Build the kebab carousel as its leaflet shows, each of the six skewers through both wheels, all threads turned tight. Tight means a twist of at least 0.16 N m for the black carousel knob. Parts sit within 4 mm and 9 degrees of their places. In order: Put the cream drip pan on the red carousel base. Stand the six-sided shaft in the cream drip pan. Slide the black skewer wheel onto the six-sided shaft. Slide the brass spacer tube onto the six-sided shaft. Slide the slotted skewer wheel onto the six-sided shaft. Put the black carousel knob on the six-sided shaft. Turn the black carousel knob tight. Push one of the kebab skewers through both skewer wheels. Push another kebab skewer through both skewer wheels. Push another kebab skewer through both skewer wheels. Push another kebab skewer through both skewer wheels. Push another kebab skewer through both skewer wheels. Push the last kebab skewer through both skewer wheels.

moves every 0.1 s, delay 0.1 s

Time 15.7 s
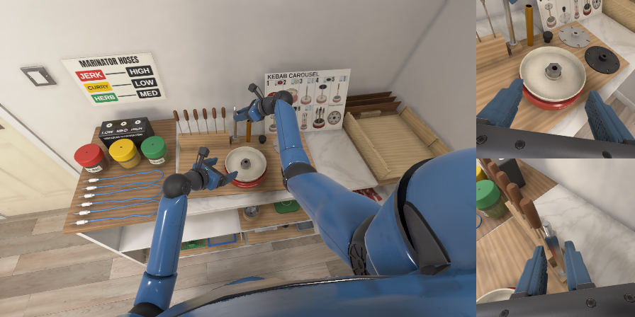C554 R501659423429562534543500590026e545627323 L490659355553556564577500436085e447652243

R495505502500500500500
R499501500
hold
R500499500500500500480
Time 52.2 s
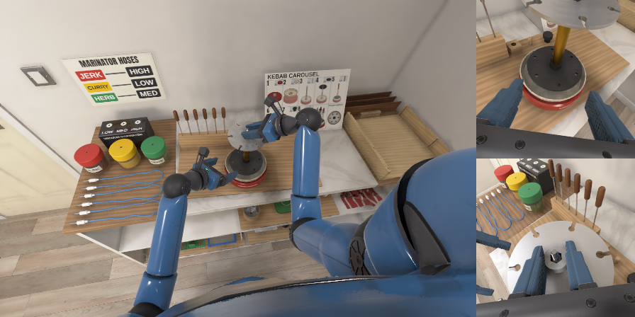C554 R508639380426557536543499590029e549647291 L490659355553556564577500436085e447652243

hold
R500499500500500500514
R500500500
hold
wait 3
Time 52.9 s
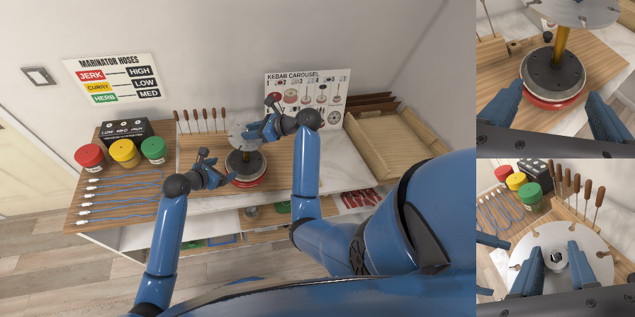C554 R508639380426557536543499590041e549647291 L490659355553556564577500436085e447652243

hold
hold
R508493496
R518486494500501500500
R530484502500504500503
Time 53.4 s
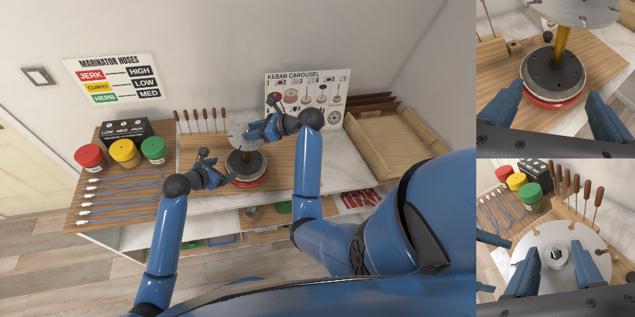C554 R511637379426557536544499590043e549647291 L490659355553556564577500436085e447652243

R538486513499506500505
R540494525499509500500
R538504535499512499508
R532516538499513499500
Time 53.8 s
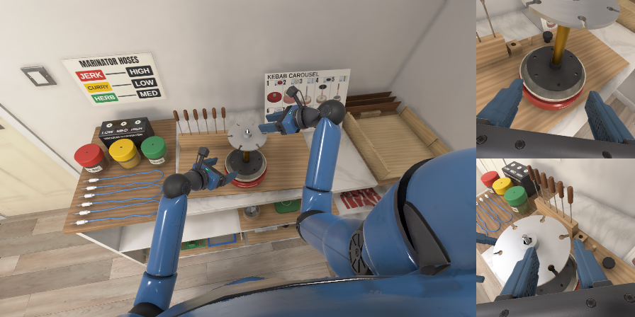C554 R527633386431558544553500585051e554645296 L490659355553556564577500436085e447652243

R526525538499514499500
R518534534499514498500
R511540531499513498505
R505544528499513499500
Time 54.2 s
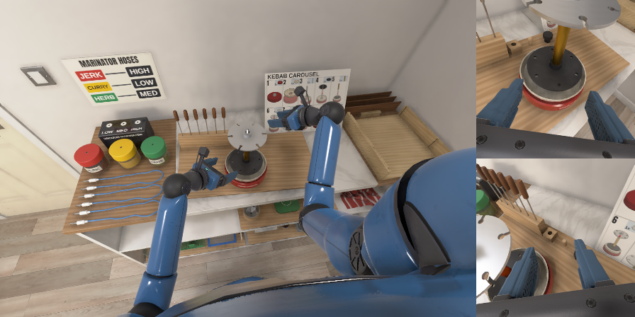C554 R538645402442560555569500572056e556643299 L490659355553556564577500436085e447652243

R502546526499513499500
R499548522500513499500
R496549520500514499505
R493548516499513498500
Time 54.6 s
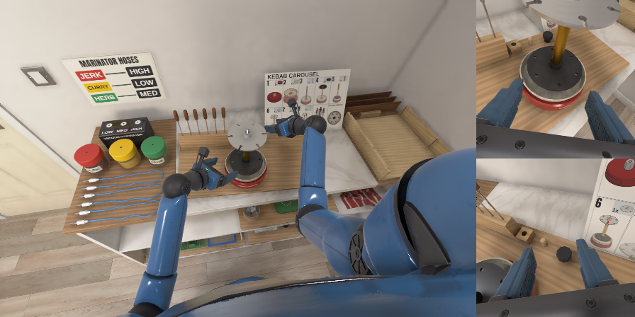C554 R539666413454561564582501558061e554644298 L490659355553556564577500436085e447652243

R490546513499512498500
R490537509500510499500
R493526505500507499500
R496513502
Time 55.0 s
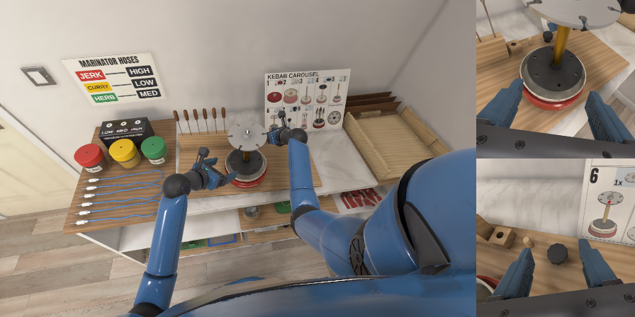C554 R535683419466563570590500544061e550644298 L490659355553556564577500436085e447652243

R498504500500501500500
hold
hold
R498507503
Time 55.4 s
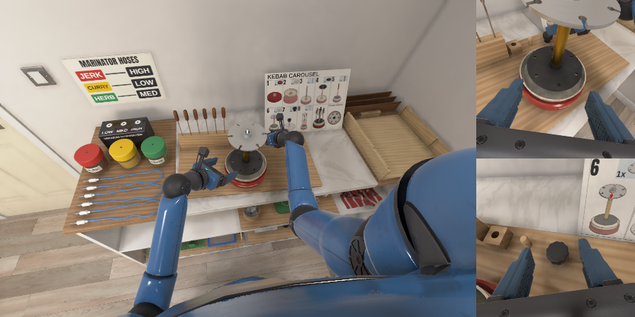C554 R535685419467563571591500542061e549644298 L490659355553556564577500436085e447652243

R496515507500500500494
R495520509
R495521509500500500492
R496518508
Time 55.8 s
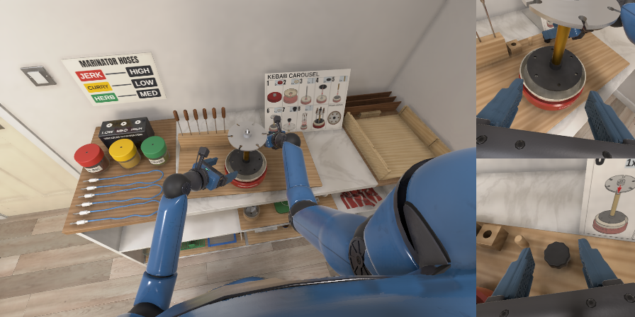C554 R533692422467563571591500542060e549643301 L490659355553556564577500436085e447652243

R497513507
R498508503
hold
hold
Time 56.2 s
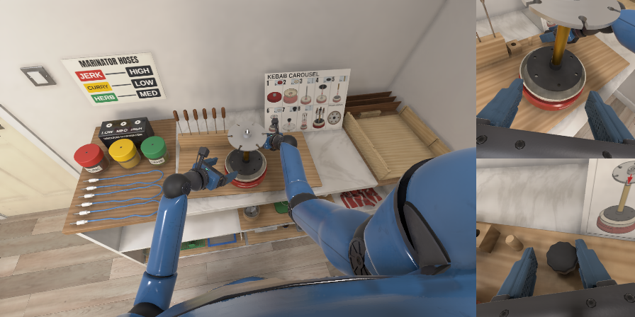C554 R532697425467563571591500542053e549640306 L490659355553556564577500436085e447652243

R499500499499500500472
hold
hold
hold
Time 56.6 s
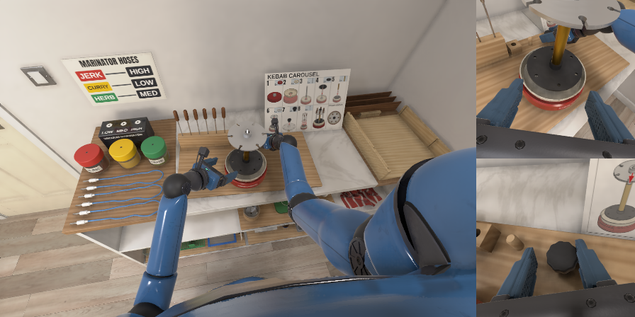C554 R532697425467563570591500542051e549640306 L490659355553556564577500436085e447652243

hold
hold
hold
hold
R500488500
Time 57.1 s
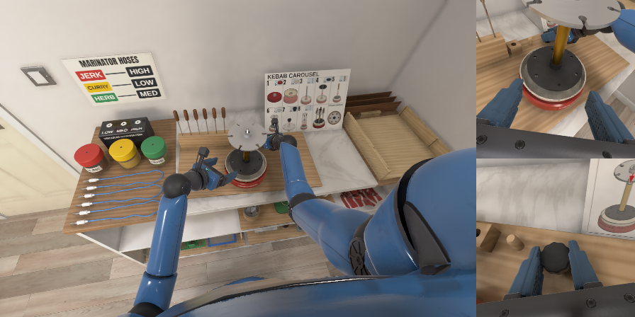C554 R532697425467563570591500542036e549640306 L490659355553556564577500436085e447652243

R500476499
R500463496500499500500
R501454494
R501450491500498500500
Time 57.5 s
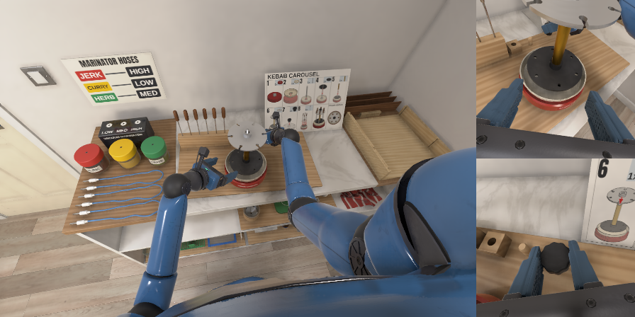C554 R532688424467563570591500543036e549642303 L490659355553556564577500436085e447651243

R501450489500497500500
R501450489500497500500
R501451489500497500500
R498451487500496500500
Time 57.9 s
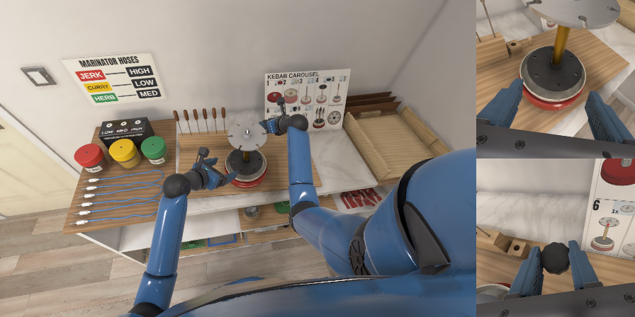C554 R532664419465563569589500546036e549643300 L490659355553556564577500436085e447652243

R494452484500496500500
R487455480500497500500
R480459476500497501500
R476464472500497501500
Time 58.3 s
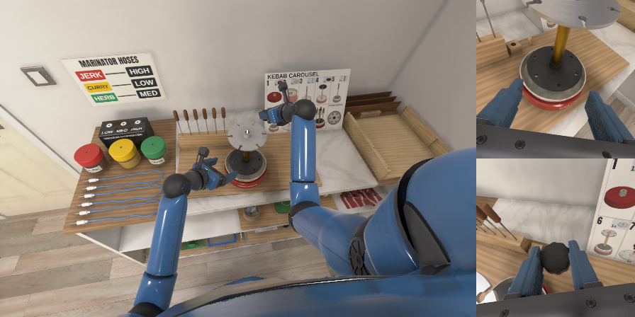C554 R528644411462563567587500550036e549643301 L490659355553556564577500436085e447652243

R474469469500497500500
R475473465500496500500
R476476461500496500500
R478479459499497500500
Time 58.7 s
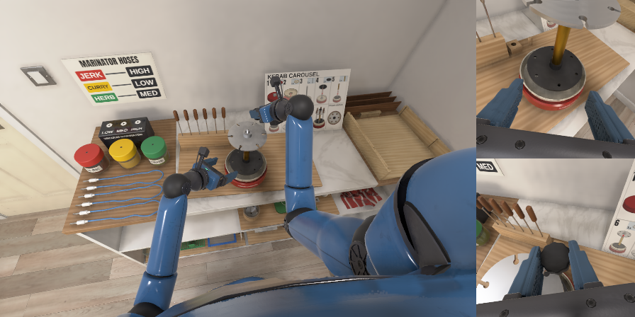C554 R518631397458563566584499554036e546645298 L490659355553556564577500436085e447652243

R480482461499497500500
R485493471500497500500
R491504483
R495506493
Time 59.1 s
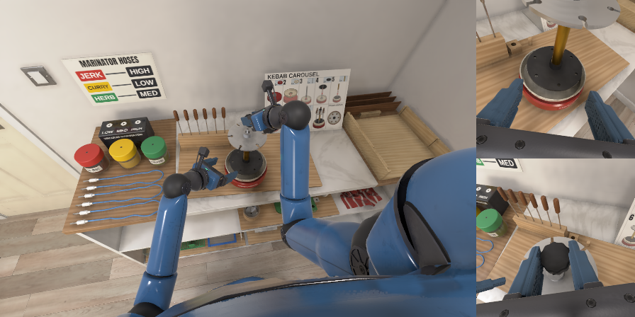C554 R510626382456563564582499557036e543647292 L490659355553556564577500436085e447652243

hold
R500500500
hold
hold
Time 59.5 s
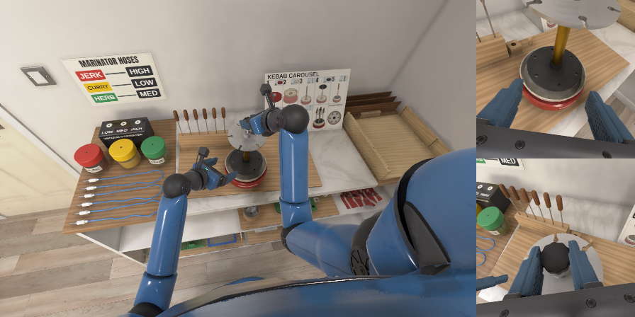C554 R509627381456563564582500557036e543648289 L490659355553556564577500436085e447652243

R499501499
R499502499
R499503499
R500505499
R500506500
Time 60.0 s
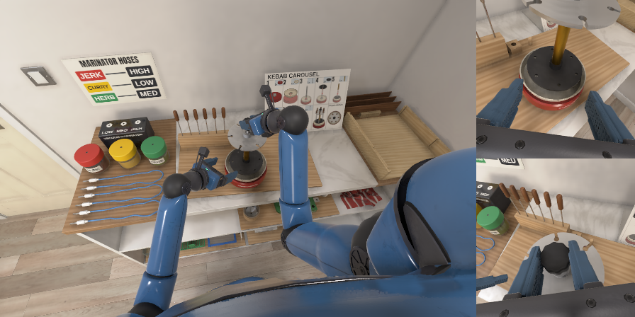C554 R509628381456563564582500557036e543648289 L490659355553556564577500436085e447652243

R500505500
R500505500
R500505499
R500504499
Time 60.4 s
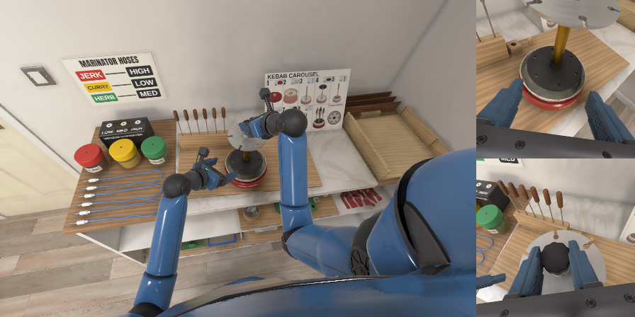C554 R509630381456563564582500557036e543649287 L490659355553556564577500436085e447652243

hold
hold
R500501501500500500516
hold
hold
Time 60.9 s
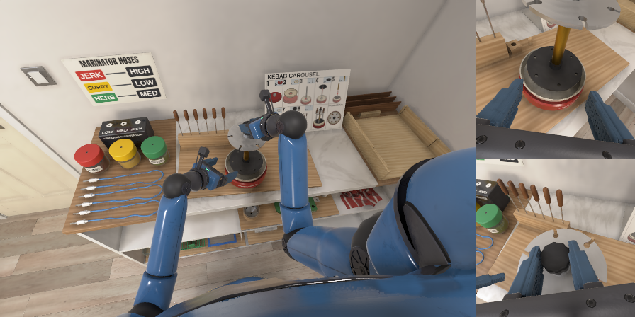C554 R509631381456563564582500557036e543649286 L490659355553556564577500436085e447652243

hold
R500501500
hold
hold
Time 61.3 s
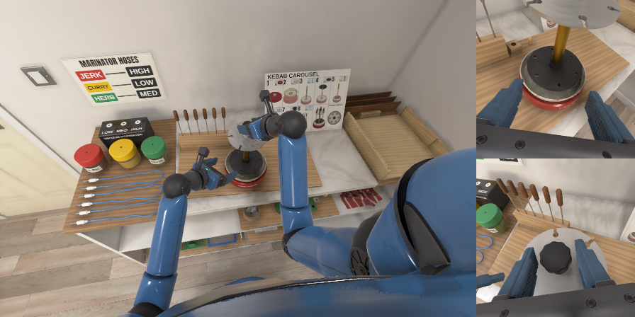C554 R509632381456563564582500557052e543649286 L490659355553556564577500436085e447652243

hold
R503490496 L502492503497500502497
R507481492500499500507 L504484507494500505500
R516476488501495501500 L506476510490500509500
R525475485502491503517 L509470513487501511500
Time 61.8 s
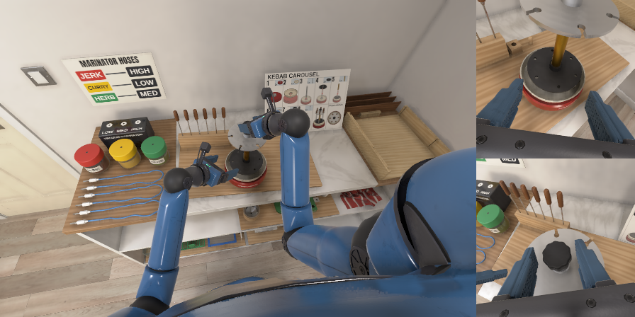C554 R510628380456563564582500557052e544649288 L491657356552559562577500436085e449650248

R531477485503487504500 L510467515485501512493
R534481485503485504528 L510467516485500512489
R534484485503484504500 L511469517486500512500
R534484485503484505512 L512471519486501512496
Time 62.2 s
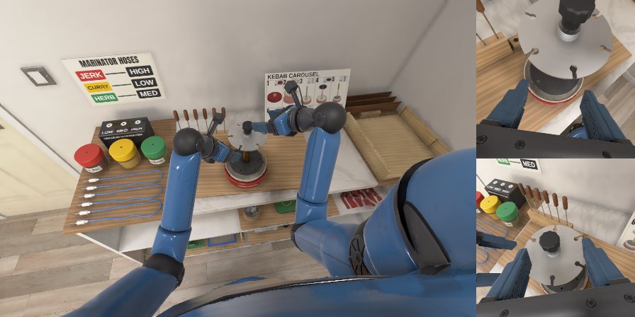C554 R523617372442558557571501571077e551647291 L495642363539579547577500436071e456640271

R533483485504485505500 L512473521486501512500
R531484485504485504505 L512474523486500512495
R525488488502488503500 L513475524486500511500
R517492492501492502500 L514477523487500511496
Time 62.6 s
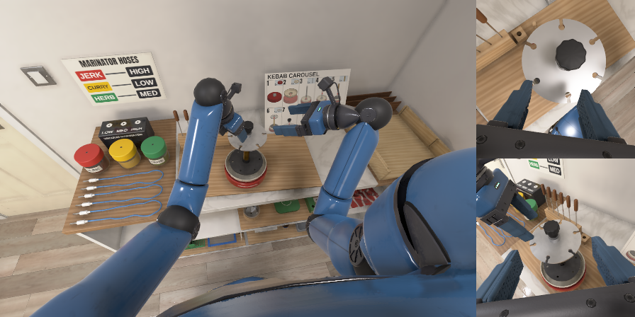C554 R535611366428551547555500584094e562645295 L500631371525592530576500435062e466620293

R509496496501496501500 L513486517488500511500
L514495510488501510500
L513503504490501508500
L511508499493500506500
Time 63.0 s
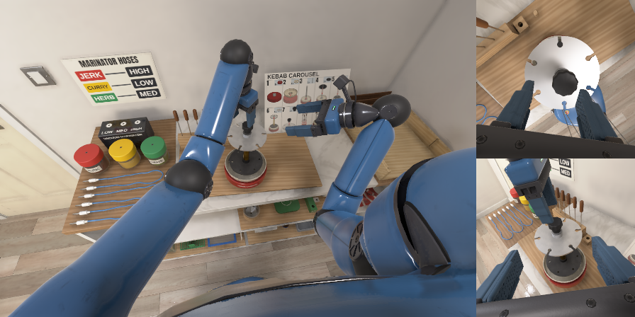C554 R542608363422549540546500589094e565643296 L507624380507599508576500435058e475594305

L507509497496500504500
L503504498498500502500
hold
hold
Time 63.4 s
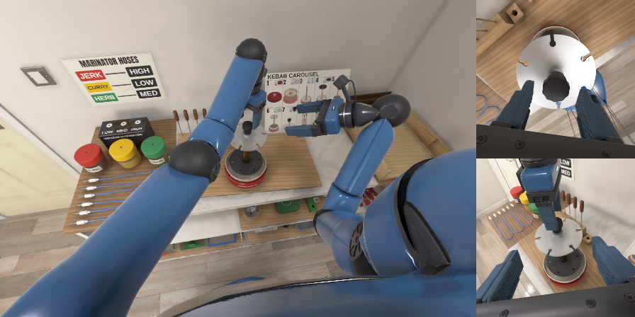C554 R542608363423549540546500589094e566643296 L510626379500600500576500434058e479584307

L500501500501500500494
L500507500
L500513500500500500489
L500515500
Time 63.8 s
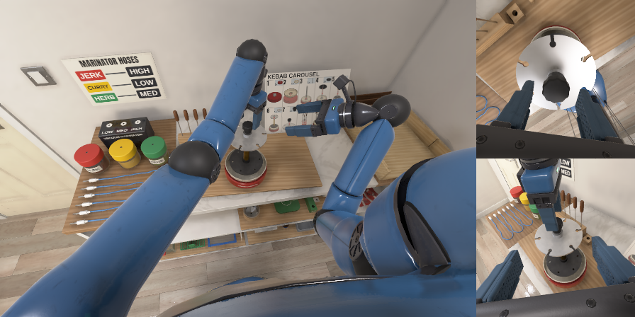C554 R542608363423549540546500589094e566643296 L510628379500600501576501434056e479585307

L500513500
L500508500
hold
hold
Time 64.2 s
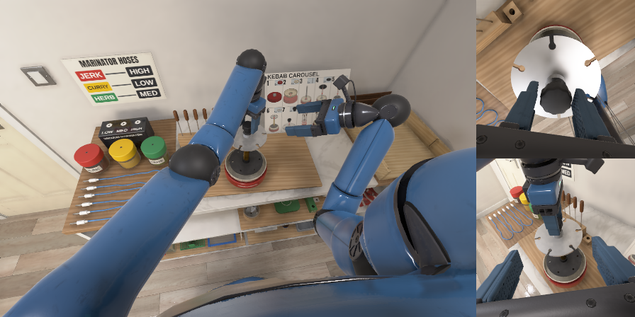C554 R542608363423549540546500589094e566643296 L510633380500600500576500435047e479586307

L500499499500501499480
hold
L499500500500500500500
hold
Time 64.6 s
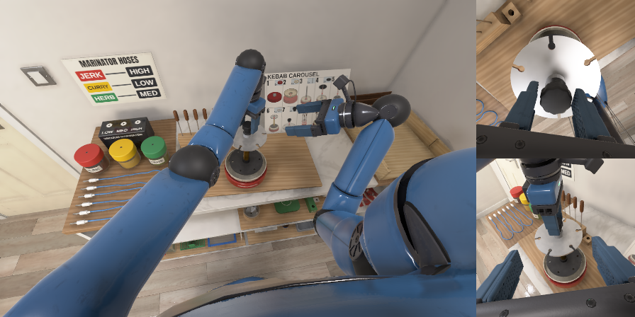C554 R542608363423549540546500589094e566643296 L510633380501600500575500434047e479587307

hold
hold
hold
hold
L500500500500508500500
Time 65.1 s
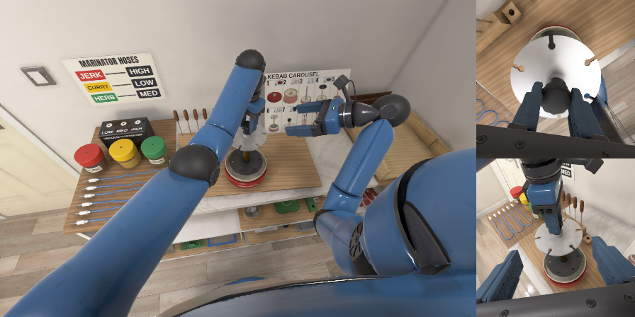C554 R542608363423549540546500589094e566643296 L510633380500600500575500434037e479587307

L500501500500518500500
L500501499500533500500
L500501499500547500500
L500501500500554501500
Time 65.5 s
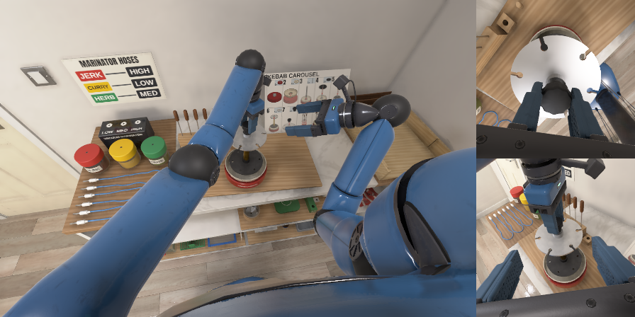C554 R542608363423549540546500589094e566643296 L510633380501600500561500421037e479587307

L500501500500552501500
L500501500500539500500
L499501500500526500500
L499501500500520500500
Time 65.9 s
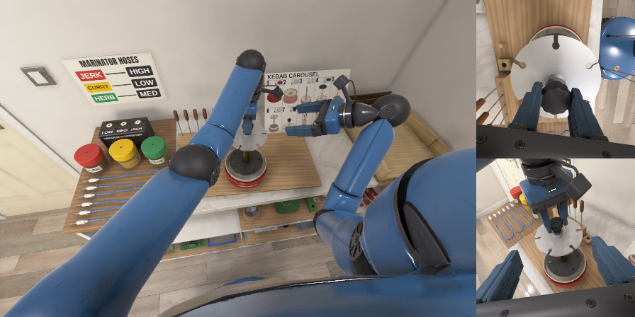C554 R542608363423549540546500589094e566643296 L510633380500600500490500401037e479586307

L500501500500518500500
L500501500500518501500
L500501500500521501500
L499501500500533500500
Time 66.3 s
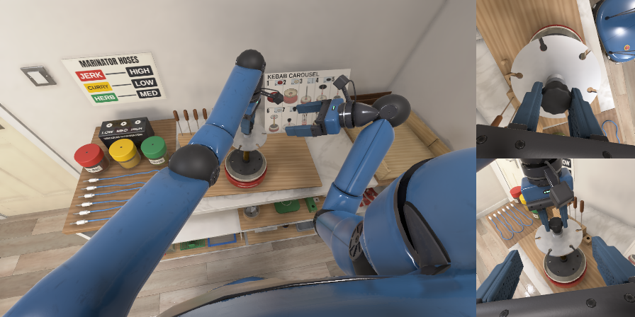C554 R542608363423549540546500589094e566643296 L510633380501600500460500408037e479586307

L499501500500547500500
L500501500500553500500
L500501500501555501500
L500501500501555501500
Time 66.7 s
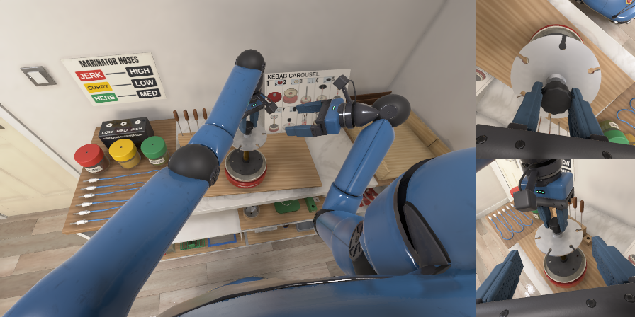C554 R542608363423549540546500589094e566643296 L510633380501600500416501445037e479586307

L500501500500555501500
L499501500500555501500
L499501500500555500500
L499501500500555501500
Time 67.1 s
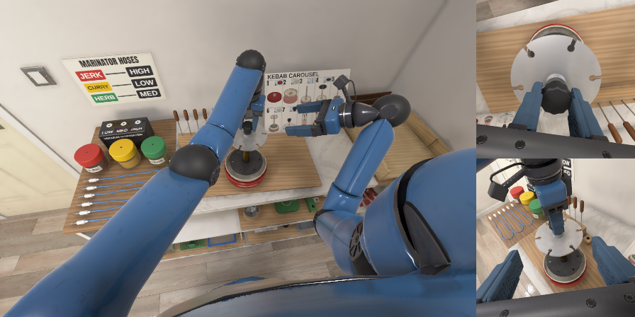C554 R542608363423549540546500589094e566643296 L510633380501600500403501525037e479587307

L499501500501554501500
L500501501501555501500
L500501501501555501500
L500501501501555500500
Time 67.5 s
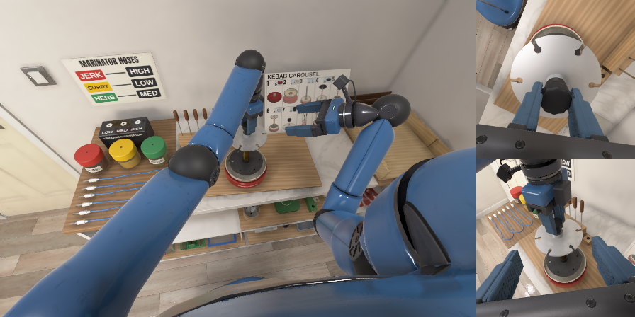C554 R542608363423549540546500589094e566643296 L510633380501600500464500593037e479586307

L500501501501555500500
L500501501501555500500
L500501501501555500500
L500501501501555500500
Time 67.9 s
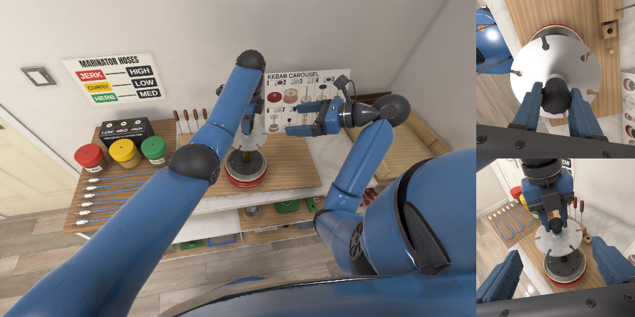C554 R542608363423549540546500589094e566643296 L510633379500600500545500590037e479586307

L500501501501555500500
L500501501501555500500
L500501501501551500511
L500501500501531500500
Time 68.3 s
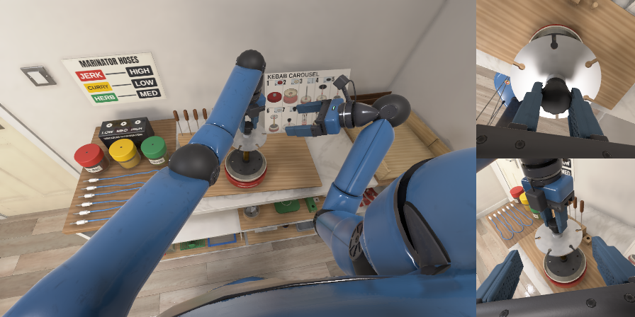C554 R542608363423549540546500589094e566643296 L510633380500600500593500536037e479586307

hold
L500501501500502500500
hold
hold
